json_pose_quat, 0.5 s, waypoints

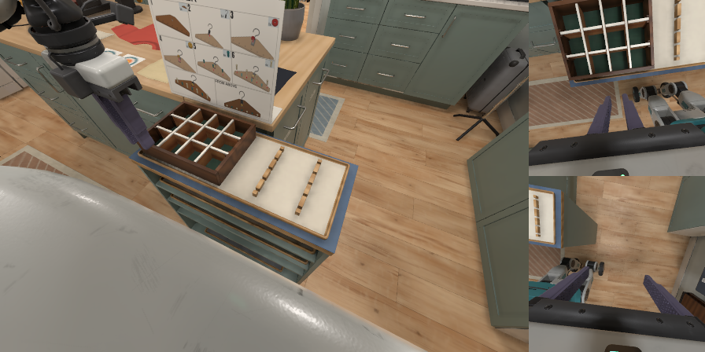R 320 -377 320, 0 0 -100, 0 -100 0, 128. L 299 402 170, 0 0 -100, 0 -100 0, 26. Base. Head 26 54. Camera 136 32 461, 53 26 -81, 43 -90 0
{"right": {"position": [0.320, -0.377, 0.320], "rotation": [0.000, -1.000, 0.000, 0.000], "gripper": 0.128}, "left": {"position": [0.299, 0.402, 0.170], "rotation": [0.001, 1.000, -0.002, 0.001], "gripper": 0.026}, "base": [0.000, 0.000, 0.000], "head": [0.450, 0.941]}

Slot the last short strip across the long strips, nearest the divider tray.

{"done": true}
